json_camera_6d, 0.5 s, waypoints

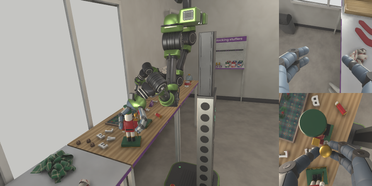R 20 2 1438, 13 80 58, 99 -7 -13, 15, tips 0 -18 146, 12 14 147, -12 15 147. L -41 145 734, -25 89 -39, -90 -7 43, 66, tips 0 42 145, 12 -41 146, -12 -41 147. Base. Camera 1597, -9 -95 -30
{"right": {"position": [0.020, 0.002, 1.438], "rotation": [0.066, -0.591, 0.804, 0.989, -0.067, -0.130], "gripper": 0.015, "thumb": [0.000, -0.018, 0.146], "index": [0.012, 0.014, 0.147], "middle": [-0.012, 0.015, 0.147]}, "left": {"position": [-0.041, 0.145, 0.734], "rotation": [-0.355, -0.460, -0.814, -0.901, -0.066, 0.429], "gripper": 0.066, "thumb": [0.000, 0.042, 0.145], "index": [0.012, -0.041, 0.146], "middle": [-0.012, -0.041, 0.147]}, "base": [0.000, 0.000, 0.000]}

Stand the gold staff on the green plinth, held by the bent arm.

{"right": {"position": [0.027, 0.065, 1.458], "rotation": [0.066, -0.590, 0.805, 0.989, -0.066, -0.129], "gripper": 0.000, "thumb": [0.000, -0.009, 0.143], "index": [0.012, 0.007, 0.145], "middle": [-0.012, 0.007, 0.145]}, "left": {"position": [-0.041, 0.146, 0.734], "rotation": [-0.356, -0.460, -0.814, -0.901, -0.065, 0.430], "gripper": 0.066, "thumb": [0.000, 0.042, 0.145], "index": [0.012, -0.040, 0.147], "middle": [-0.012, -0.041, 0.147]}, "base": [0.000, 0.000, 0.000]}
